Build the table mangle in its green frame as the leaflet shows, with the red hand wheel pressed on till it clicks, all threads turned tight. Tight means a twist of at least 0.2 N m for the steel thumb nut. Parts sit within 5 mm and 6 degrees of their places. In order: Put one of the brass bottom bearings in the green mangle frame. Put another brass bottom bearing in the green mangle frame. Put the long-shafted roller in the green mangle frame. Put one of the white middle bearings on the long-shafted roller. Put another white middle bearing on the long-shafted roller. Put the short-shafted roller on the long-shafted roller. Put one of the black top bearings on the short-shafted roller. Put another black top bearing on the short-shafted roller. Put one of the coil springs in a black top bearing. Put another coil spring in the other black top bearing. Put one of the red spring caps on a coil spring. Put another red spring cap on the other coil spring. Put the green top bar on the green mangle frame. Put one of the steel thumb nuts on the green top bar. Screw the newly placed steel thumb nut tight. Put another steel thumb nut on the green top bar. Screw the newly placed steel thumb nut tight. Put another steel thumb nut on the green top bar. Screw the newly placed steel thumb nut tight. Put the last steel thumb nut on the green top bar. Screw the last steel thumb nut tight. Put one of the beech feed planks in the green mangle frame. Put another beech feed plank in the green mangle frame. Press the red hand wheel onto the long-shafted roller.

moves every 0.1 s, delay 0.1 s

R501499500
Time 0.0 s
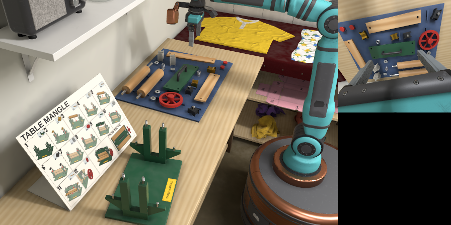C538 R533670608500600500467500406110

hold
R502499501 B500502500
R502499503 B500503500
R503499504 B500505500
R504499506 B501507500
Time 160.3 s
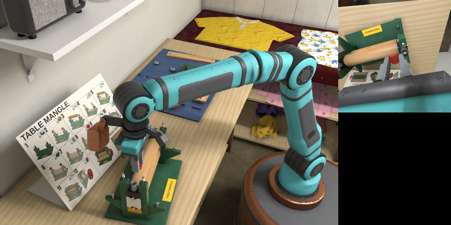C538 R478682417500600500476500403022

R496507487
hold
hold
hold
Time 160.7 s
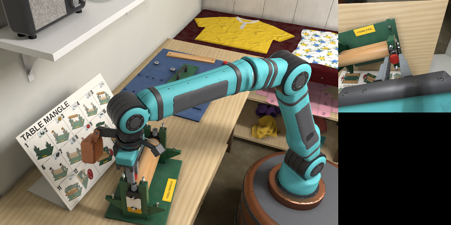C538 R477684414500600500478500402022

hold
hold
hold
R502498502
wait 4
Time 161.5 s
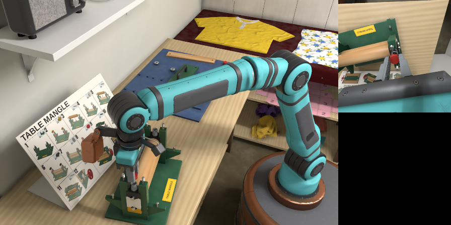C538 R477684414500600500478500402022

R501504501500499501506
R501510501
R501512500
R501510500500500500506
R501508500
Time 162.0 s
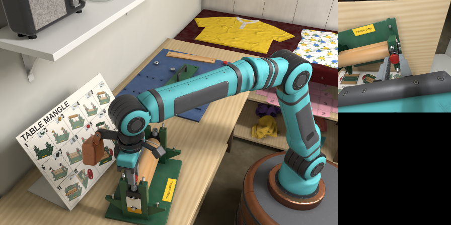C538 R477687414500600500479500402022

R501506501
R501504501
hold
hold
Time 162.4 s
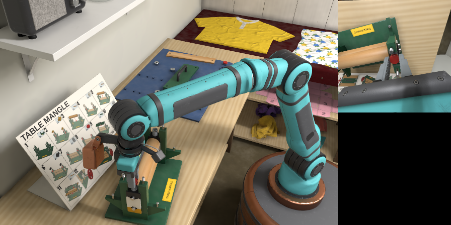C538 R477690414500600500479500402023

hold
R501498500500500500514
hold
hold
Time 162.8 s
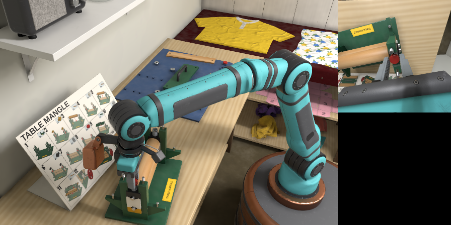C538 R477691414500600500479500402036

hold
R501497501
R501488501
R502479501
R502472502
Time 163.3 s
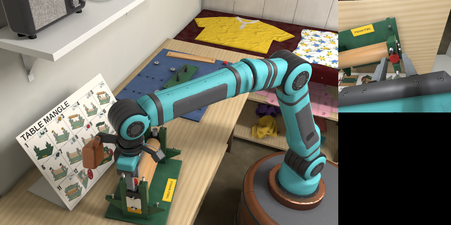C538 R477689414500600500479500402037

R504473506500501500500
R508478517500502500500
R514485531500504500500
R521490545500506500500
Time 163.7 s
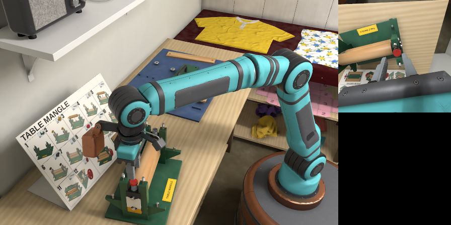C538 R478681417500600500477500403037

R525493555500508501500
R527496560500509500500
R528498562500510500500
R528499562500510500500
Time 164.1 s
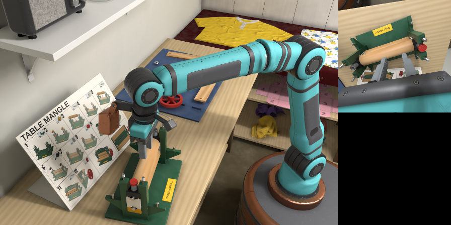C538 R487679436500600499468499405037

R528500562501511500500
R528500562501511500500
R527501562501512500503
R527502562500512500500
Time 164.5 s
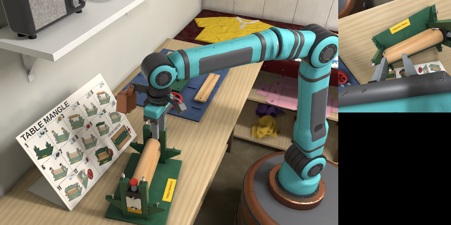C538 R496679458500600500455500411037

R528502562500512500500
R528502561500512500500
R528502561501513500500
R528503561501514500500
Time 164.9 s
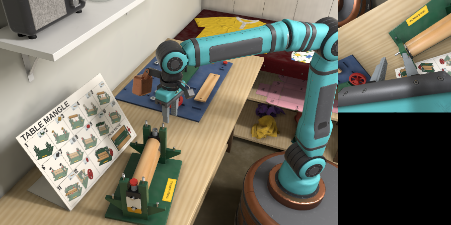C538 R507681483500600499440499420040

R527503562501514500500
R527504562501514500500
R527504562501514500503
R527504562501514500500
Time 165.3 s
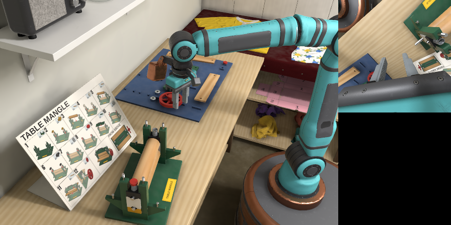C538 R515682502500600499429499430042

R527504562501514500500
R527504562501514500500
R527505561501514500500
R528505561501515500500
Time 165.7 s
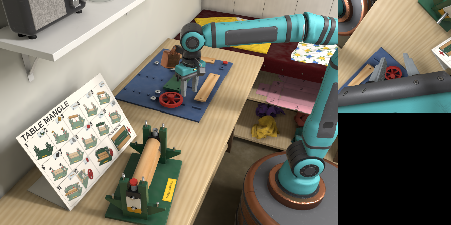C538 R524684524500600499418499443043

R527506562501515500500
R527506562501515500500
R526506562501515500503
R527506561501515500500
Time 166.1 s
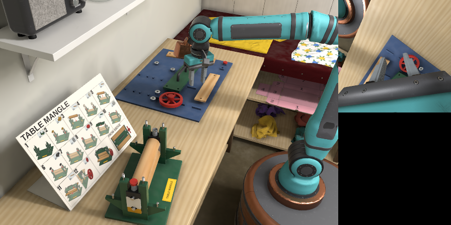C538 R533687546499600499408499460043

R527506561501514500500
R527507561501514500500
R527508562501514500500
R527508562501514499500
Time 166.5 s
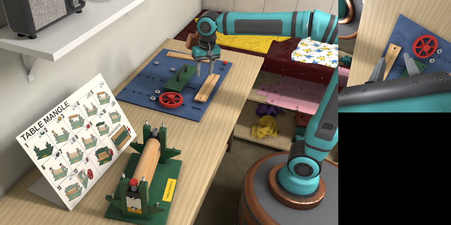C538 R543690568499600499403499477046

R526507562501514499500
R526508561501514499500
R526508561501514500500
R527509561501513500500
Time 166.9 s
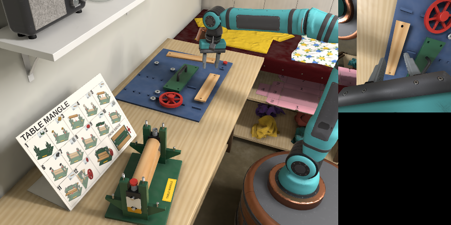C538 R552693590500600500400500494046

R526510562501513500500
R526510562501512500500
R526511561501512500500
R526512561501512499500
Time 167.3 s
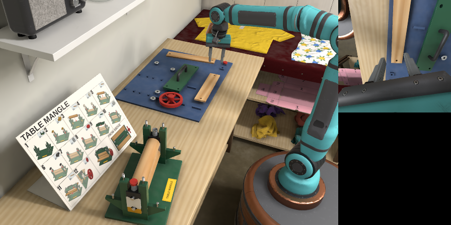C538 R561697611499600500401499510046

R526512561501512499500
R525514561501511499500
R526515560501510500500
R526517559501510500500
